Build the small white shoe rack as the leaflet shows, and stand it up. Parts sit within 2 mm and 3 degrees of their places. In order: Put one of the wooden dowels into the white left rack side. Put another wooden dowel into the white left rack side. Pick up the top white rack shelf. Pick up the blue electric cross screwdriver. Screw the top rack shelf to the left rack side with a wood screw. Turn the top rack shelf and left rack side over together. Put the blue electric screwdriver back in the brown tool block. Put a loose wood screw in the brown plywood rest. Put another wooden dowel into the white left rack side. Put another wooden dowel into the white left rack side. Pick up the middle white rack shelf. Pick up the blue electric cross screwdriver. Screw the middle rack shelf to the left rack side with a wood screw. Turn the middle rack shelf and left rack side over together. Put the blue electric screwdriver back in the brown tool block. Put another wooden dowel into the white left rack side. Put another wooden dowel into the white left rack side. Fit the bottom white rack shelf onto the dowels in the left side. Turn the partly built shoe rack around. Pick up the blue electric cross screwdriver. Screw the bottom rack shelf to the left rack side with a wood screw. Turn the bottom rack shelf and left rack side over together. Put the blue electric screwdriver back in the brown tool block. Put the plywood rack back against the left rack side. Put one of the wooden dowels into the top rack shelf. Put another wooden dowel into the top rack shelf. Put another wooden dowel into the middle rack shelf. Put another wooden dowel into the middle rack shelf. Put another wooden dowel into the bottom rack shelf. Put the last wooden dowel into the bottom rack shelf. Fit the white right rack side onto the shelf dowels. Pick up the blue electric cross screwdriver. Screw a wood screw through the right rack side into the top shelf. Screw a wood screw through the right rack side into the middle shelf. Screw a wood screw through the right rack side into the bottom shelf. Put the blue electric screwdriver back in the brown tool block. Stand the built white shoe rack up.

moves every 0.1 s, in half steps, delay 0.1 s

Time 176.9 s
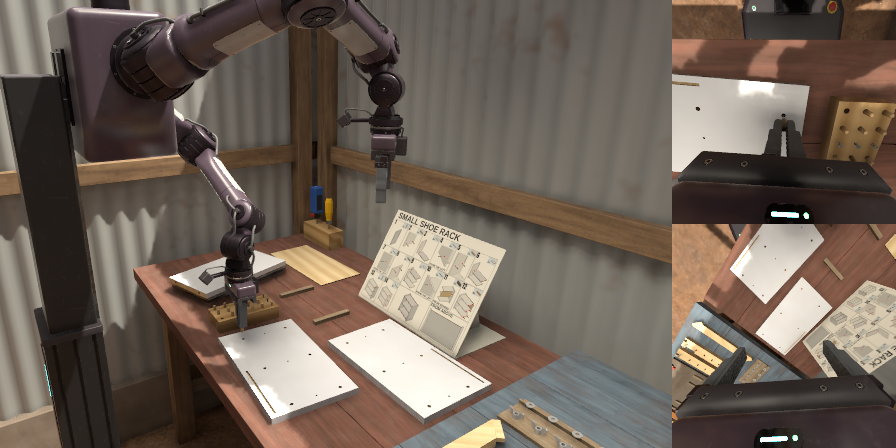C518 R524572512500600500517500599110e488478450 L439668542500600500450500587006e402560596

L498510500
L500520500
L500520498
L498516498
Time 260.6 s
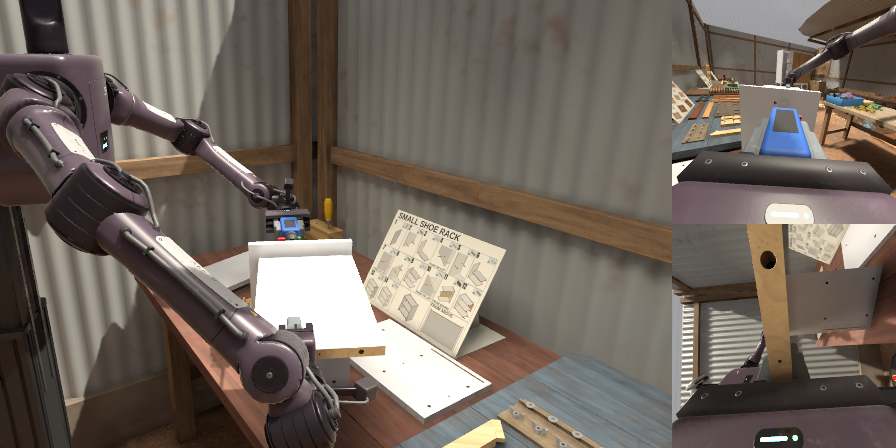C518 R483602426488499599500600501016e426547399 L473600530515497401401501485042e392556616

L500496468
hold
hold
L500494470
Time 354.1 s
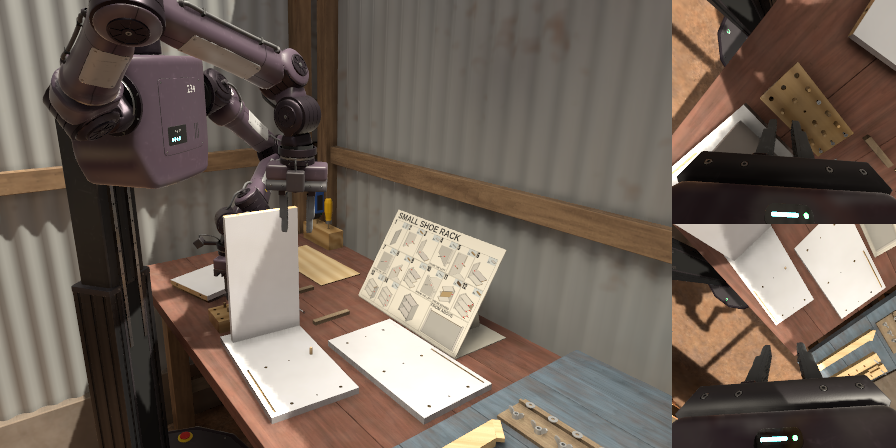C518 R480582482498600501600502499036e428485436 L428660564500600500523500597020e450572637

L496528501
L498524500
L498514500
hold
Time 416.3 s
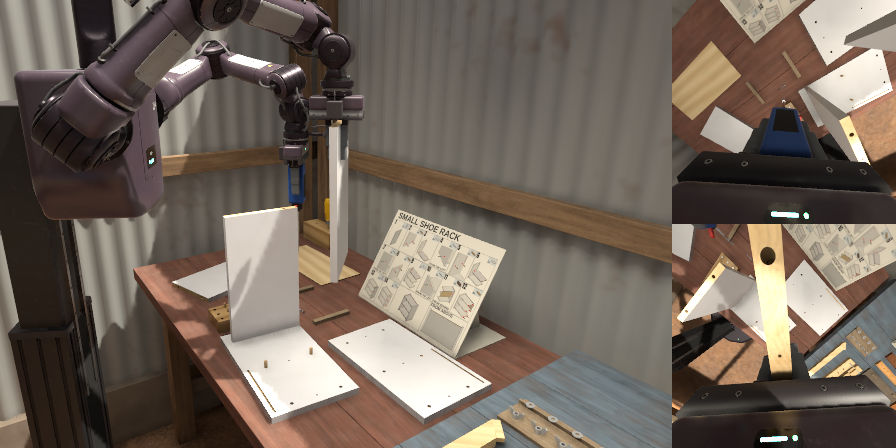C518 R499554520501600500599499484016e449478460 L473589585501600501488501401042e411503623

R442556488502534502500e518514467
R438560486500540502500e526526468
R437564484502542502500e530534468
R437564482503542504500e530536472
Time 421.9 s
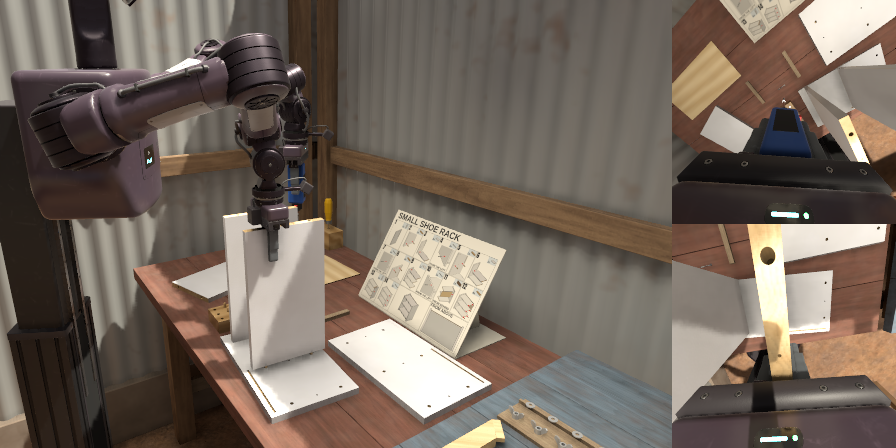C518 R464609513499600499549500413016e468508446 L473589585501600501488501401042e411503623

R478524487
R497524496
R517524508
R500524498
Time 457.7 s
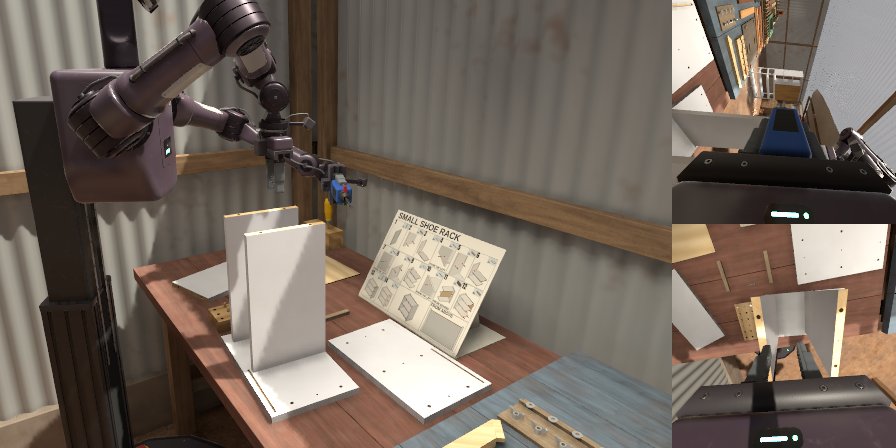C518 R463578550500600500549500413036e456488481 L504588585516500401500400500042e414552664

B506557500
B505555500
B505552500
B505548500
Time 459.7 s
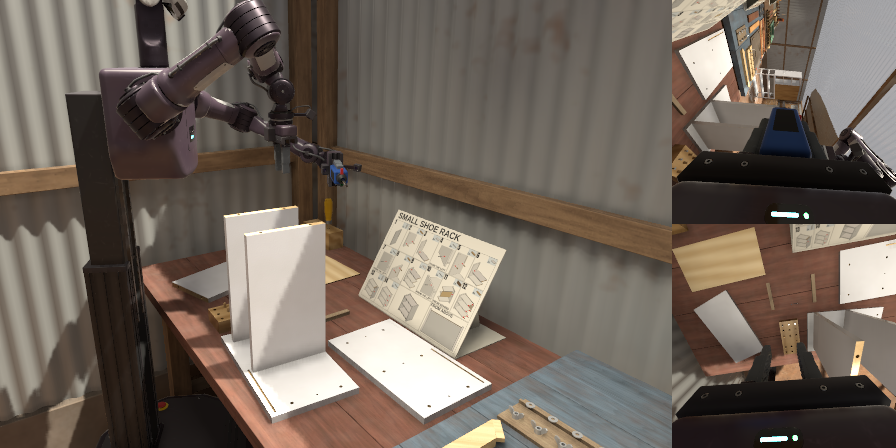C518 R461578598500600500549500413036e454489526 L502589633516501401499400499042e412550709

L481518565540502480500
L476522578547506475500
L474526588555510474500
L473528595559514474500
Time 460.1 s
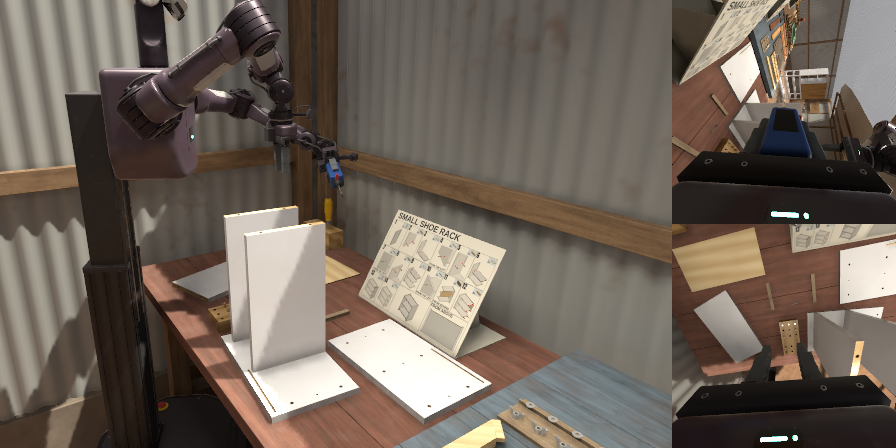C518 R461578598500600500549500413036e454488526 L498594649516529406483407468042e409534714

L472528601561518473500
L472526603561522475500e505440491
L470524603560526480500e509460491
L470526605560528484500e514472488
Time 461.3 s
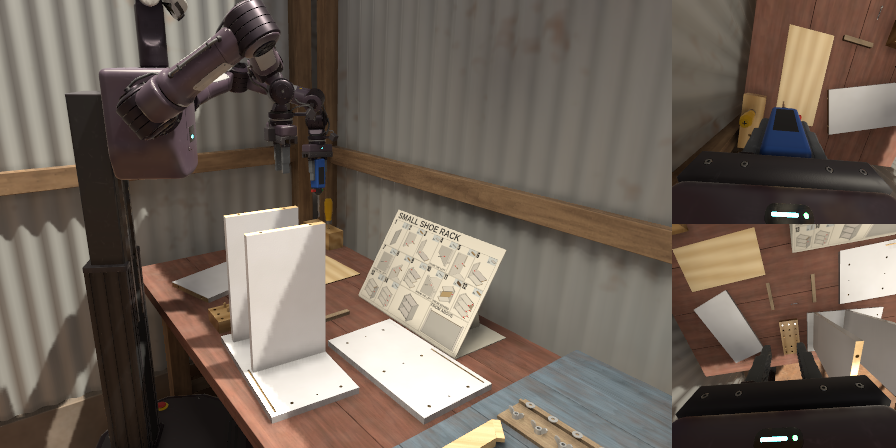C518 R461578598500600500549500413036e454488525 L481611714502599490422495438042e409518712

L491508566514510502500e517502492
L496510573
L499512577502500500500
L500510577
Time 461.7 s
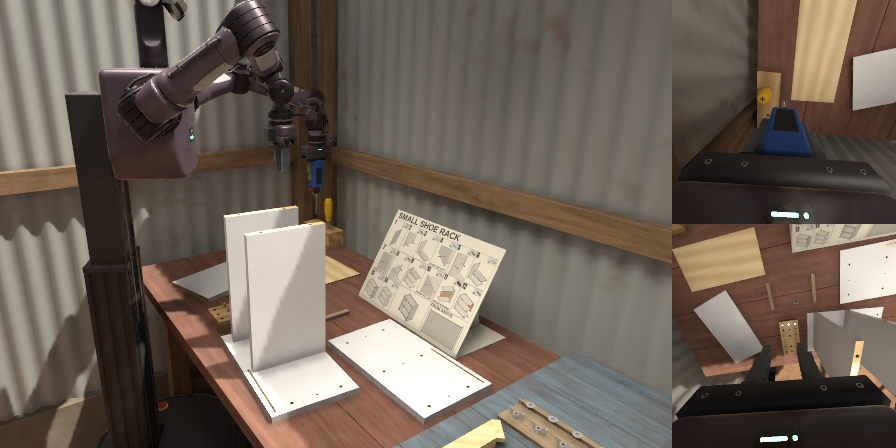C518 R461578598500600500549500413036e454489525 L480614730500600498418499443042e412520711

L499512569e536532485
L498514557e538536483
L495520535e532528483
L497524519
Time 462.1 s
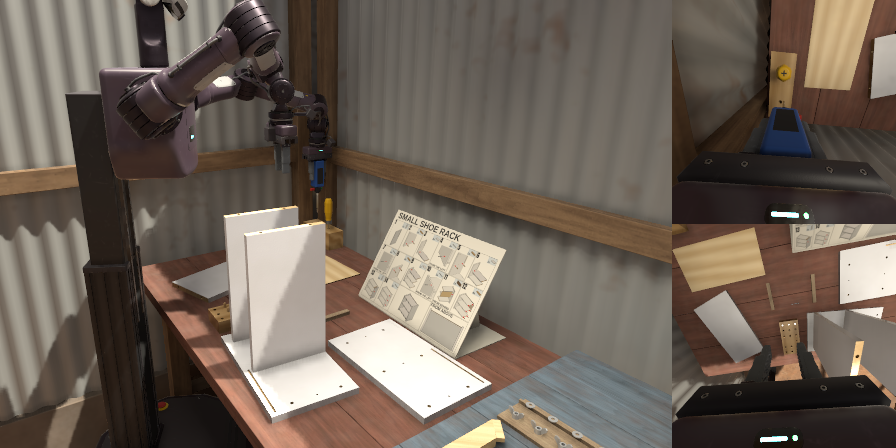C518 R461578598500600500549500413036e454488525 L480617744500600499418499443042e417524709

L497526505
L496522499
L495512497
hold
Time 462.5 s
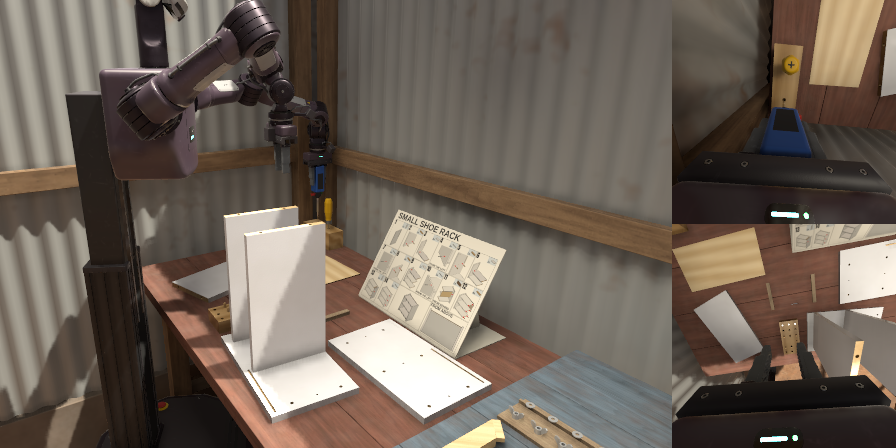C518 R461578598500600500549500413036e454489525 L480624747500600499418500443042e420529708

L497496496
hold
hold
hold
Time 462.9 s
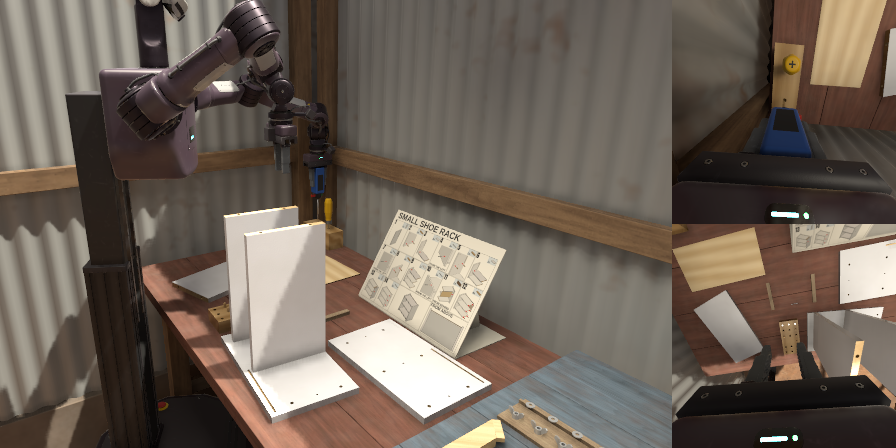C518 R461578598500600500549500413036e454489525 L480624747500600499418500443042e420529707

hold
L495494495
L495494493
L495494491
hold
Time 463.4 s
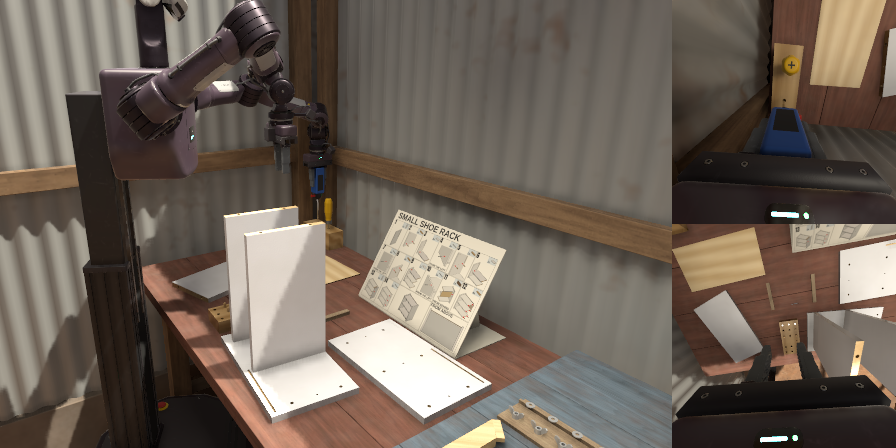C518 R461578598500600500549500413036e454489525 L480624746500600499418500443042e419528708

hold
hold
L492508497
L490518499
L492520499
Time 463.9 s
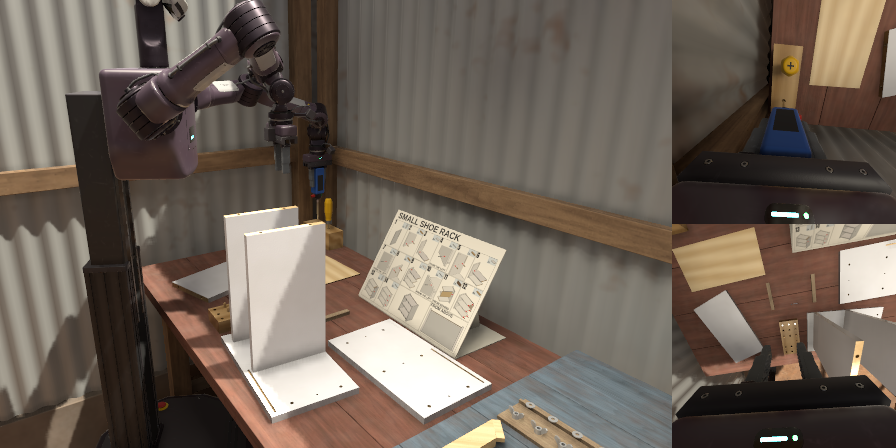C518 R461578598500600500549500413036e454489525 L480626746500600499418500443042e419530708

L496518499
L495518497
L497520496
L497528494
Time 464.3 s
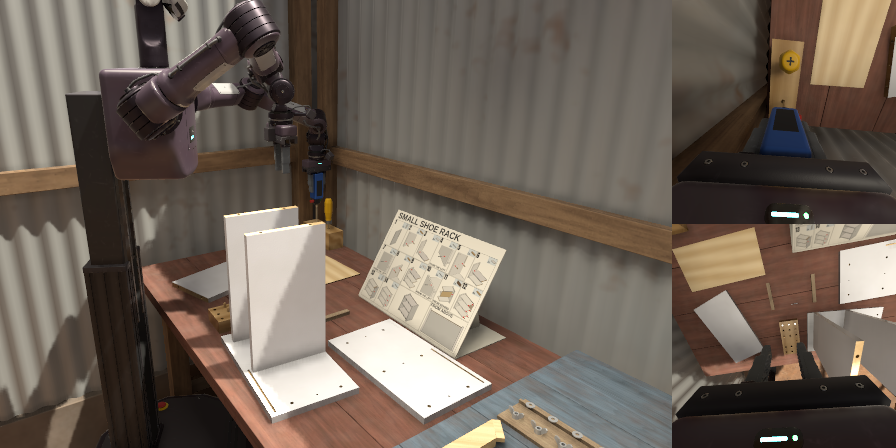C518 R461578598500600500549500413036e454489525 L479631746501600499418500443042e420532707

L495538495
L495554497
L496558499
L495536497
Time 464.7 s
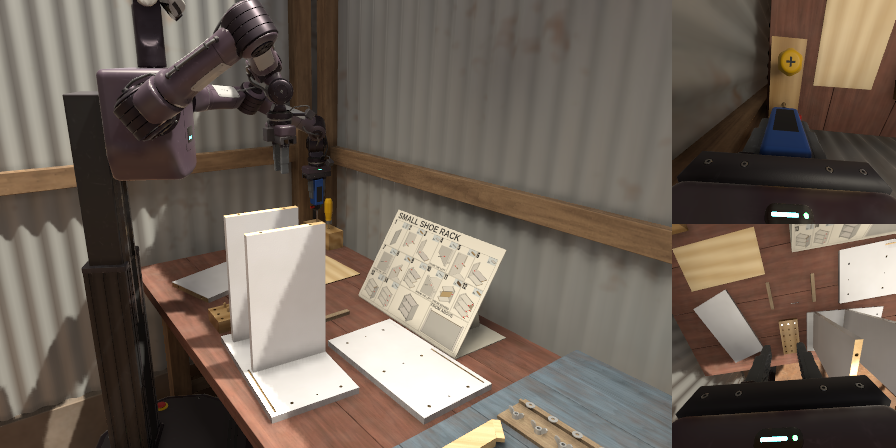C518 R461578598500600500549500413036e454489526 L480639746501600500418501443042e423539705

L495522495
L495504493
L493496493
hold
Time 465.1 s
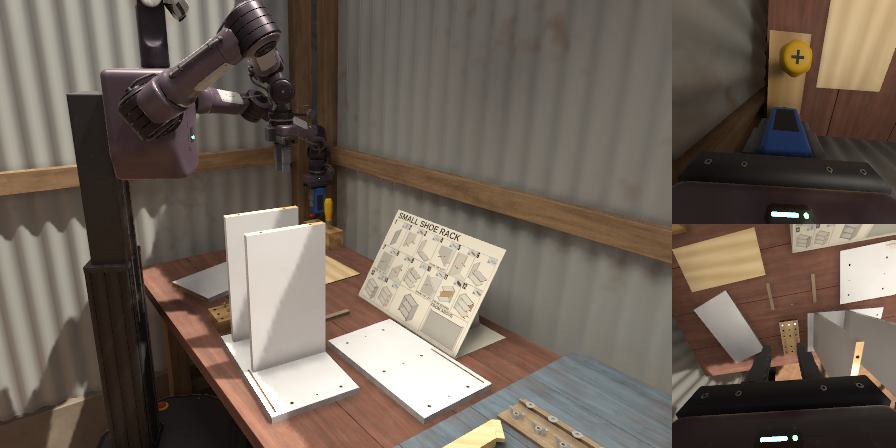C518 R461578598500600500549500413036e454489525 L480645746500600499418500443042e424541704

L495496497
hold
hold
L495496495500500500524
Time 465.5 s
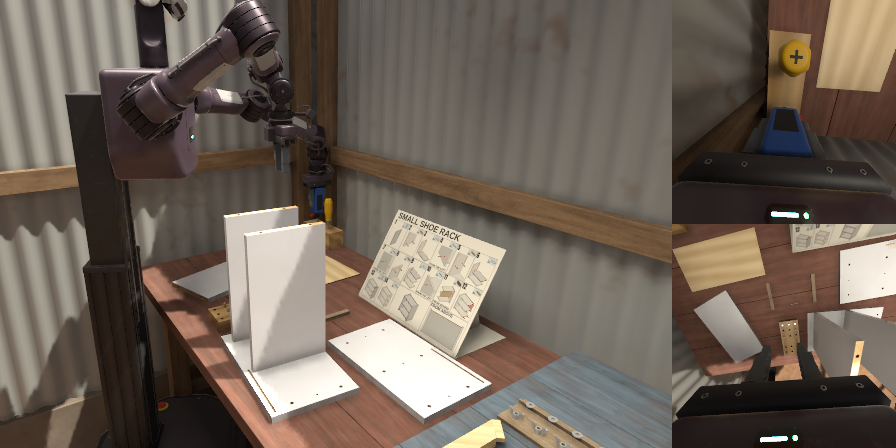C518 R461578598500600500549500413036e454489525 L480645747500600499418500443042e424541704

hold
hold
hold
hold
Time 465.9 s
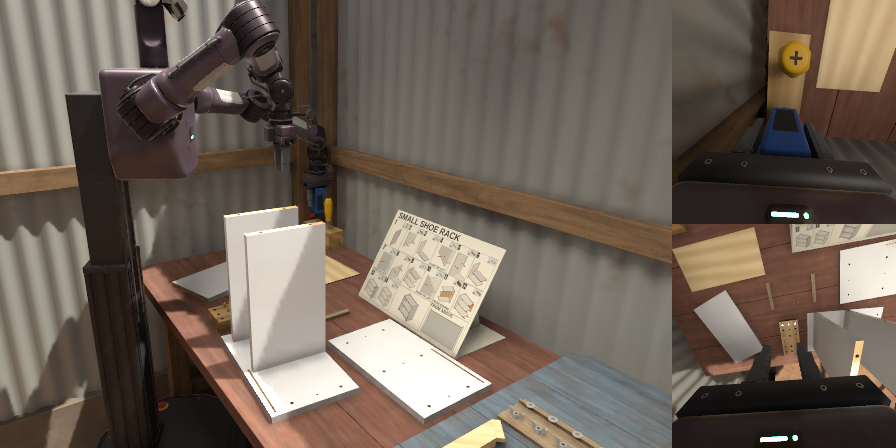C518 R461578598500600500549500413036e454489525 L480645746501600499418500443066e424541703

hold
L495492497
L495460497
L495424497
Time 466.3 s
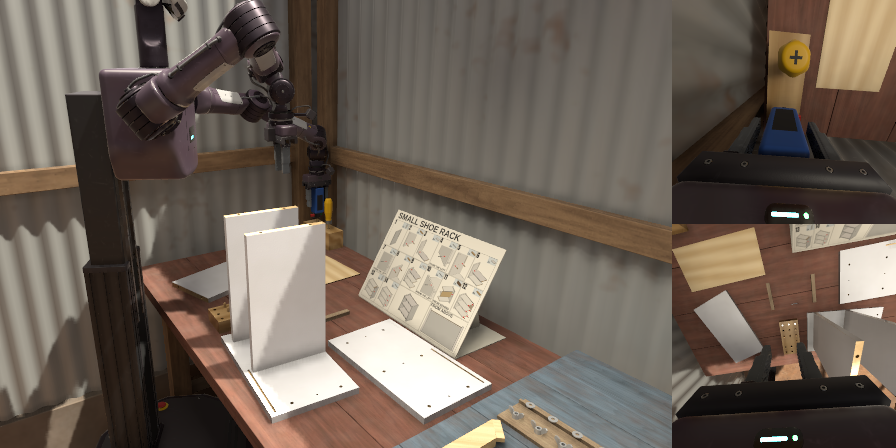C518 R461578598500600500549500413036e454489525 L480644746500600499418500443066e424541704

L495408495
L495408493
L496412482500492500500
L495420464500480500500
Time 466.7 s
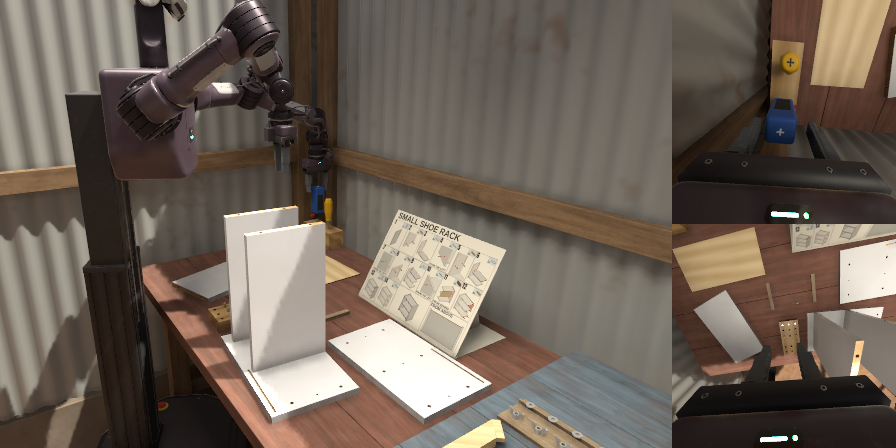C518 R461578598500600500549500413036e454489525 L479627746501600499418500443066e419530708

L490446425500466502500
L482470385500456502500
L480486368500452500500
L479492362498450500500
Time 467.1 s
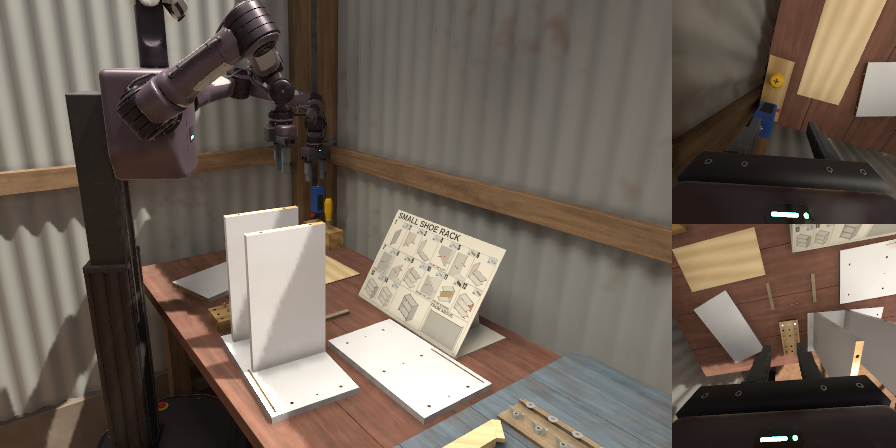C518 R461578598500600500549500413036e454489525 L477614727501600500437500422066e405523715

L479498362498448502500e494502503
L479500362498448502500e508496497
L479500362498448500500
L479500362498448500500
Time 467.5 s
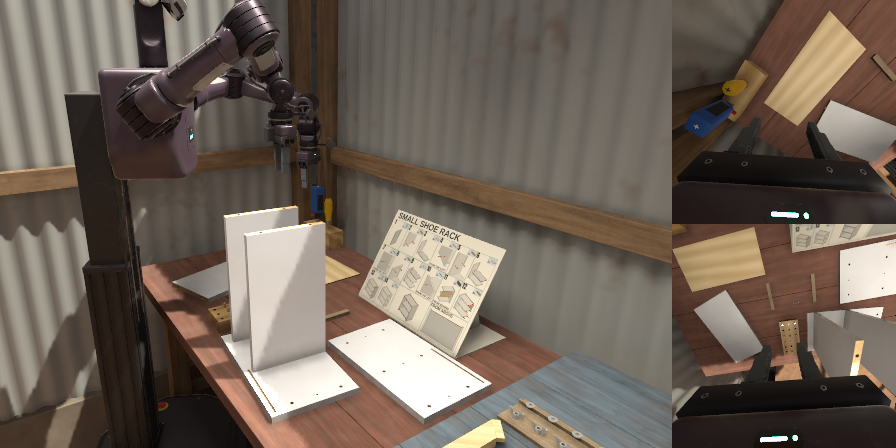C518 R461578598500600500549500413036e454489525 L474614701500600500467500406066e404523715

L477500362498450500500
L478498372498452500500e549488475
L487498421498470500500e537482479
L496498472e517490490
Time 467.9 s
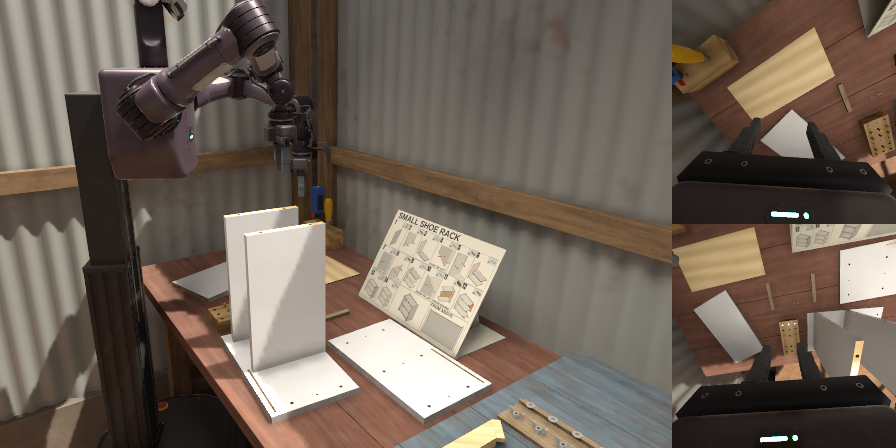C518 R461578598500600500549500413036e454488526 L469614670501600499506499400066e412522711

hold
hold
hold
L497498496
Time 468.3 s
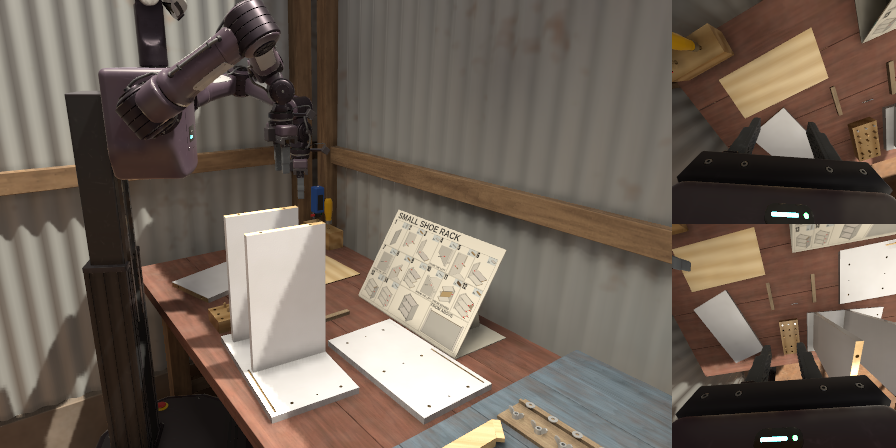C518 R461578598500600500549500413036e454488526 L469614669501600499508499400066e412521711

R497502496 L497502494
R497512496e500516502 L497512496e506514497
R498526498e500530502 L498526498e506528497
R500540498e502542502 L498538500e506540497
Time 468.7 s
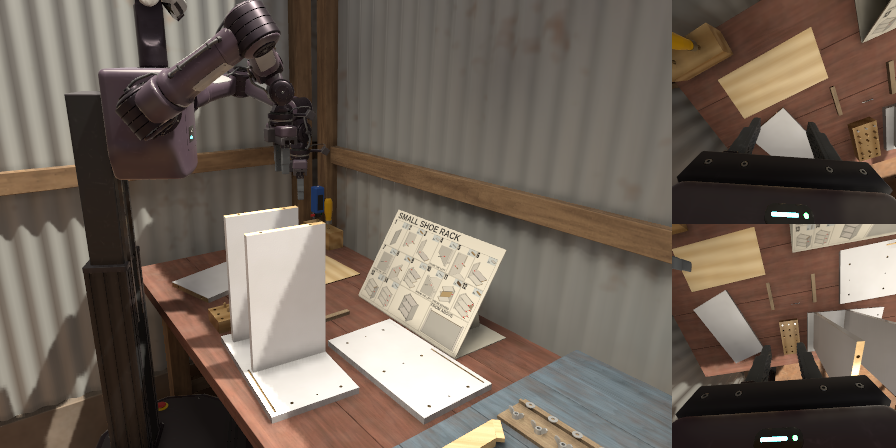C518 R461579598500600500549500413036e454490526 L469616669501600499508499400066e412522711

R500548498e505546503 L500548500e508544497
R497548496e505546503 L498548498e508544497
R497542496e502542502 L497540496e506540497
R497538496e500540502 L497536496e506540497
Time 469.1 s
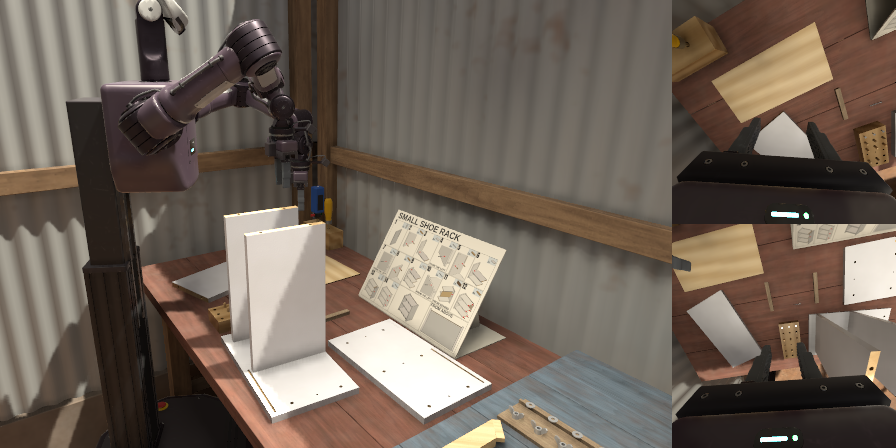C518 R461589598500600500549500413036e455499526 L469626669501600499508499400066e413532711

R496536499e500540502 L498536498e506540497
R498536498e500540502 L498536498e504540497
R498538498e500542502 L498536498e504540497
R498540498e500544502 L498538498e506542497
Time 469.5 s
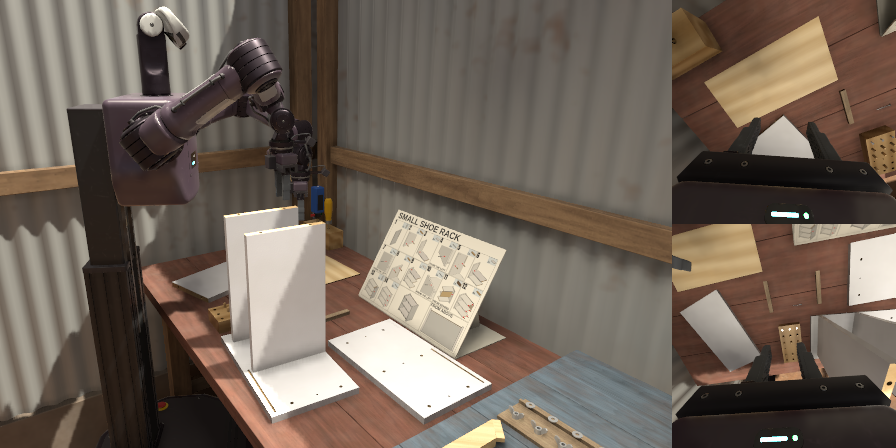C518 R461598598500600500549500413036e455508526 L469634669501600499508499400066e413540711

R497542496e502544502 L498542498e506544497
R497538496e500540502 L498538498e506540497
R498526498e496534501 L498526498e502536498
R498510498e496522501 L498510498e502522498
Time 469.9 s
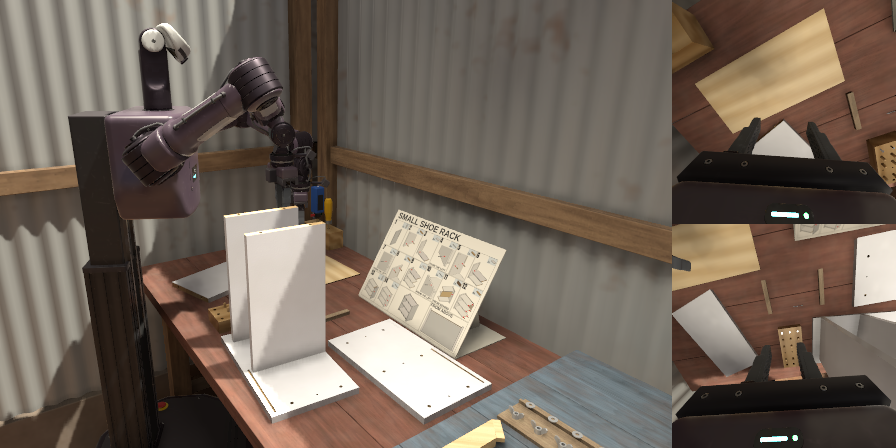C518 R461608598500600500549500413036e454518526 L469644669501600499508499400066e412551711

hold
hold
hold
hold
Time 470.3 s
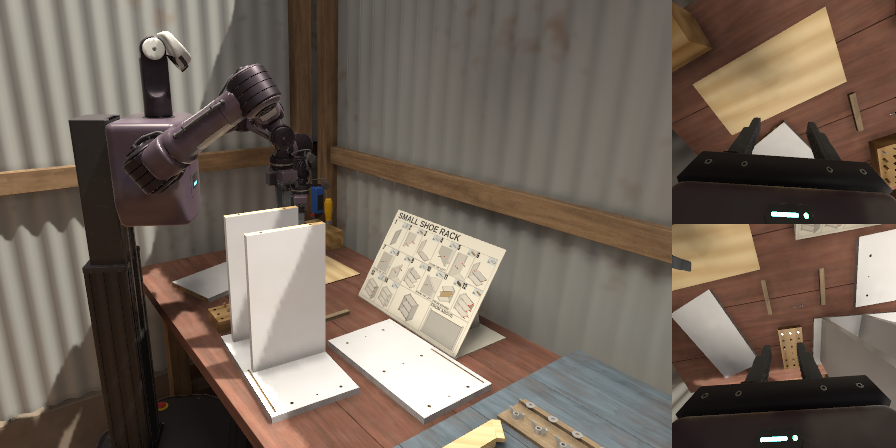C518 R461608598500600500549500413036e454519526 L469645669501600499508499400066e412552711

R495506495500486500484
R491512491500472500500
R486514490502460498500
R484516488502450498500
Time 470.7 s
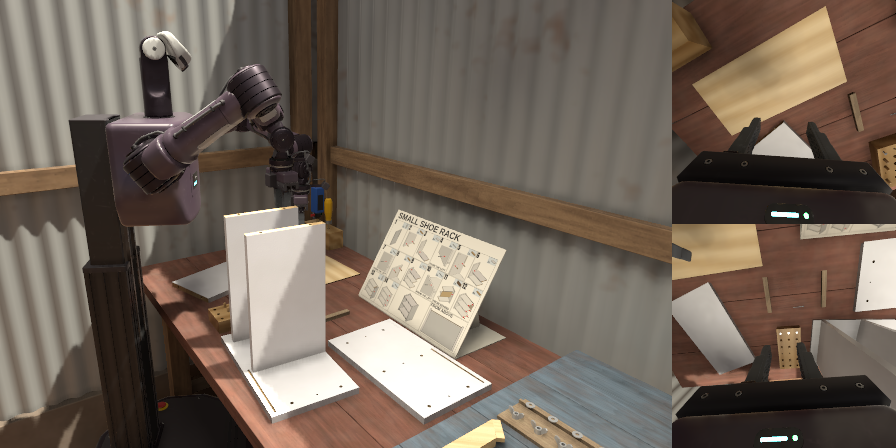C518 R460610597500600500561500421033e454520525 L469645669501600499508499400066e412552711

R482520486500442500500e498496498
R482522484500438500500e496494501
R482522484500436500500e498496498
R482524484500436500500e500500498
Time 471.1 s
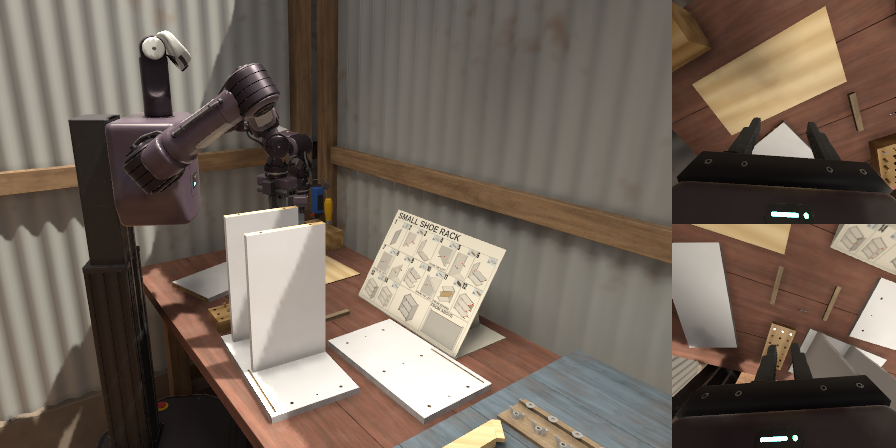C518 R457614595501600500586500450020e454519524 L469645669501600499508499400066e412552711

R480524485500436500500
R480522485500438500500
R480522487500438500500
R482522484500436500500e496496503
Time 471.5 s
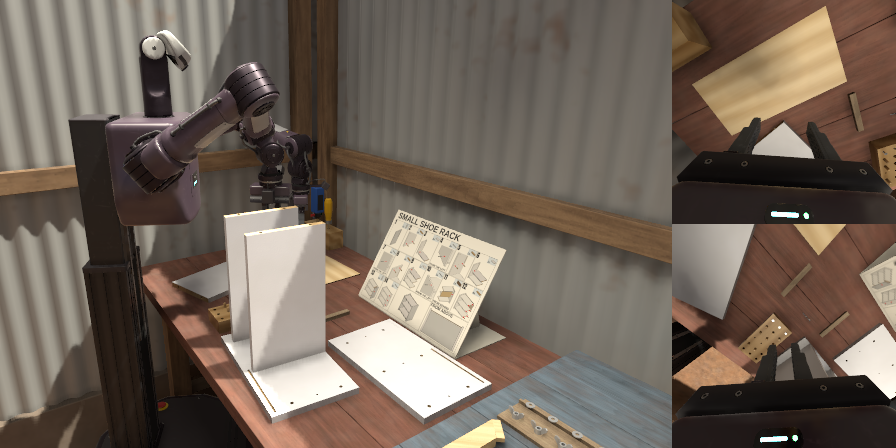C518 R453619592500600500600500496020e454519523 L469645669501600499508499400066e412552711

R482522484500436500500
R480522485500436500500
R480522485500436500500
R482522484500436500500e499498506
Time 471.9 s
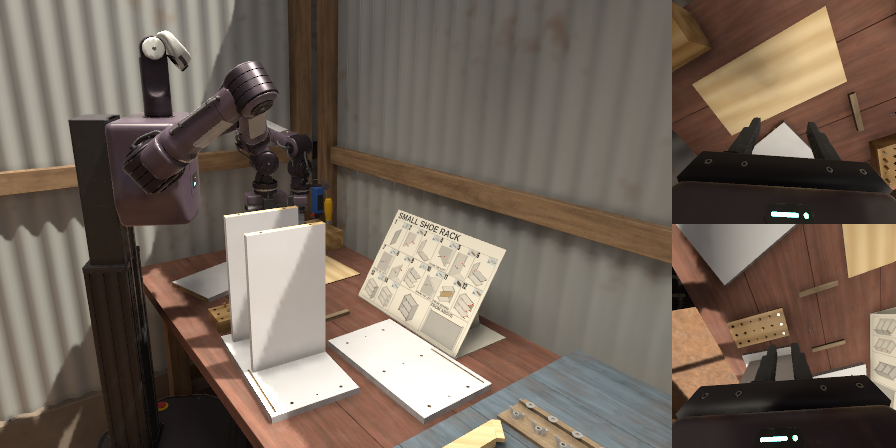C518 R449625589500600500587500549020e453518524 L469645669501600499508499400066e412552711

R482522484500436500500e499496508
R482522486500436500500e499498508
R482522486500438500500e501500508
R480522485500442500500e503502508
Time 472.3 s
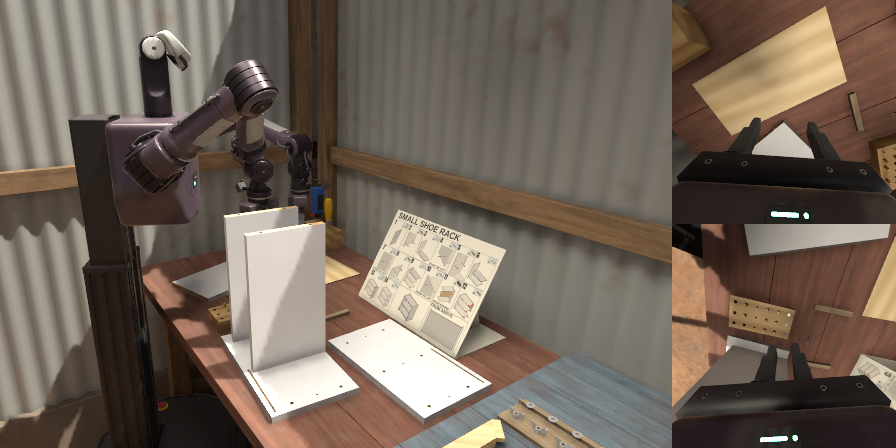C518 R446630586500600500559500581020e453517525 L469645669501600499508499400066e412552711

R475528481502450500500e505506507
R468540476500462500500
R453562464500480500500
R439580454
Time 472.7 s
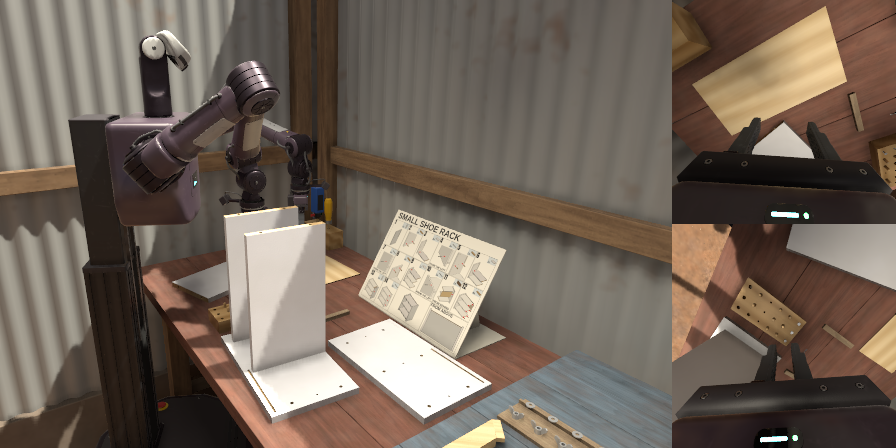C518 R439638582500600500523500597020e456521528 L469645669501600499508499400066e412552711

R439580452
R446570457e538580511
R455556466e536588495
R466544474e527580488
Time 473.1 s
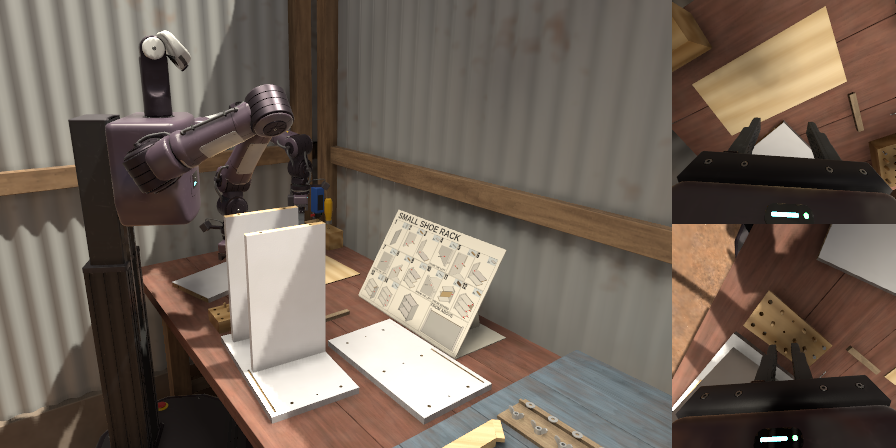C518 R427655572500600500522500598020e464538531 L469645669501600499508499400066e412552711

R480538485e520568483
R493534495e513562480
R498528498e508550485
R498524498e505538489
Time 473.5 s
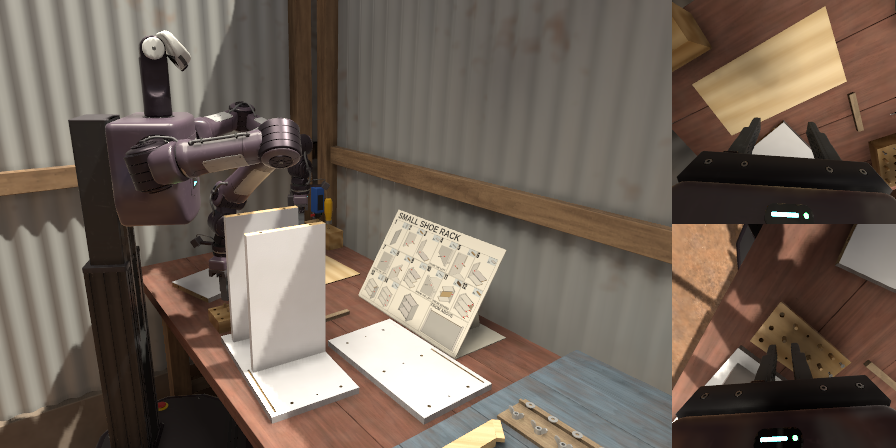C518 R424664570500600500522500597020e467551529 L469645669501600499508499400066e412552711

R500514498e502526486
Re500518486
hold
hold
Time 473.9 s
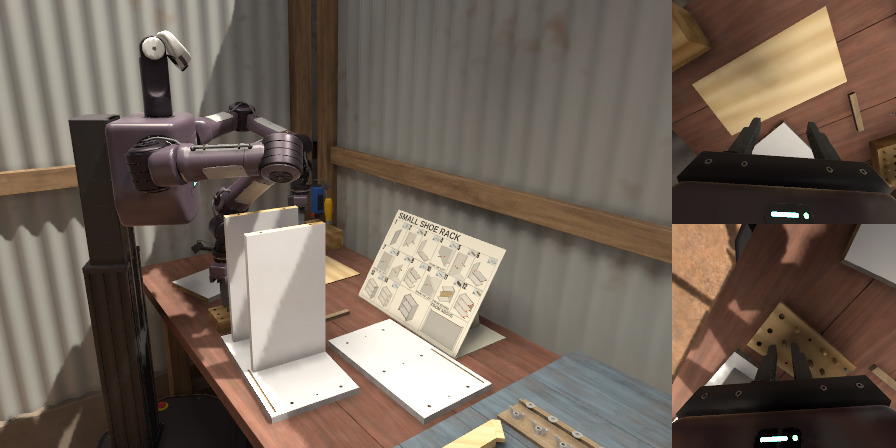C518 R424666570500600500522500597020e468556527 L469645669501600499508499400066e412552711

hold
R496514501e501526490
R496526501e501548482
R498526498e501546478
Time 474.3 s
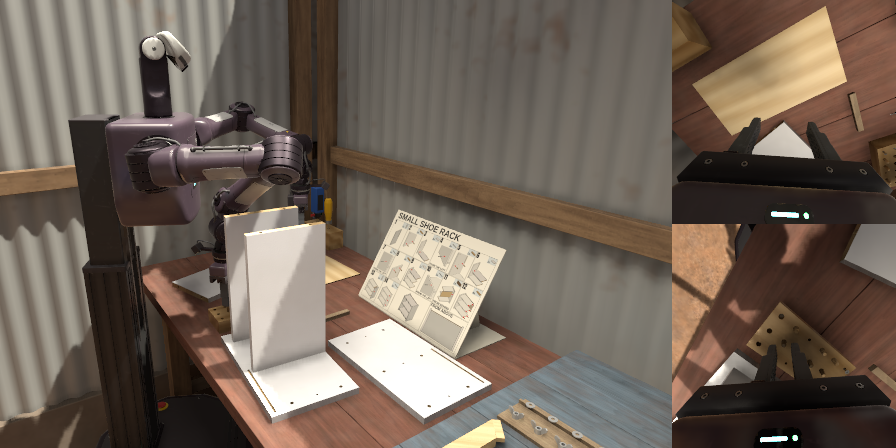C518 R424667570500600500522500598020e468558526 L469645669501600499508499400066e412552711

R499522496e500532482
Re497518490
R493506495
R495504493
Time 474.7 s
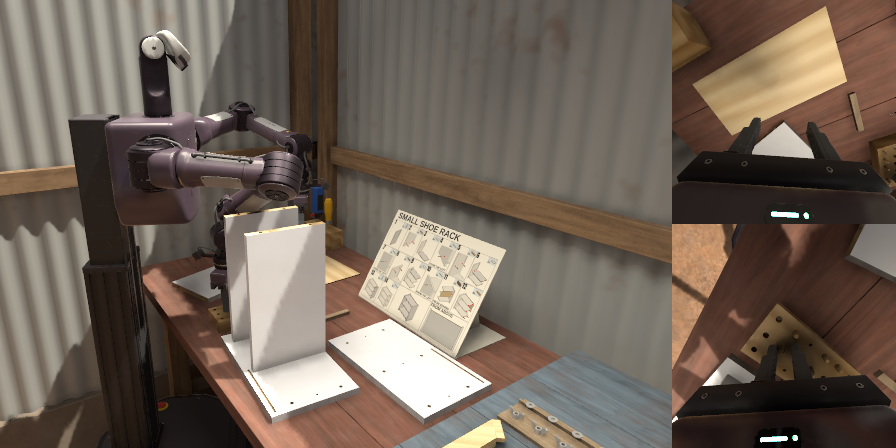C518 R424671571500600500522500598020e467565523 L468645670501600498508498400066e412552711

R497504492500500502480
R497502492
R497502490500500500500
hold
